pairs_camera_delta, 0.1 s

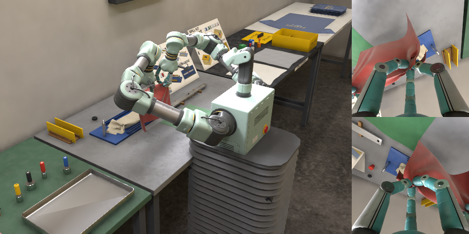R -59 -168 1921, -23 77 59, -56 39 -73, 3, tips 0 -3 145, 11 8 142, -10 9 144. L -164 -96 1785, -23 77 59, -57 39 -73, 3, tips 0 7 144, 10 -6 143, -8 -5 143. Base. Camera 1822, 0 -88 -48

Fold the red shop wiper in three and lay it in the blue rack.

R: position x=-31 y=-21 z=+25 rotation rx=+1.0 ry=-0.6 rz=+1.1 grip=+7 thumb thumb_x=+0 thumb_y=+20 thumb_z=-14 index index_x=-16 index_y=-12 index_z=-12 middle middle_x=+23 middle_y=-16 middle_z=-18 | L: position x=-32 y=-20 z=+24 rotation rx=+1.2 ry=-0.6 rz=+1.1 grip=+6 thumb thumb_x=+0 thumb_y=-18 thumb_z=-11 index index_x=-22 index_y=+13 index_z=-16 middle middle_x=+20 middle_y=+11 middle_z=-14 | base forward=+0 left=+0 turn_left=+0.0
